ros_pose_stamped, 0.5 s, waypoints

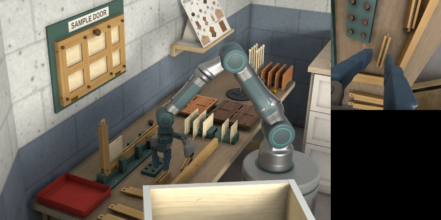R 450 267 83, 0 0 -100, -100 3 0, 34. Base. Camera -448 2036 1310, 41 -81 -43, -89 -45 0
pose: {position: {x: 0.4505, y: 0.2671, z: 0.0831}, orientation: {x: 0.696, y: -0.718, z: -0.001, w: 0.001}}
gripper: {position: 0.0339}
base: {forward: 0.0000, left: 0.0000, turn_left: 0.000}

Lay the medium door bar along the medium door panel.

pose: {position: {x: 0.4504, y: 0.2668, z: 0.0165}, orientation: {x: 0.696, y: -0.718, z: 0.001, w: -0.003}}
base: {forward: 0.0000, left: 0.0001, turn_left: 0.000}
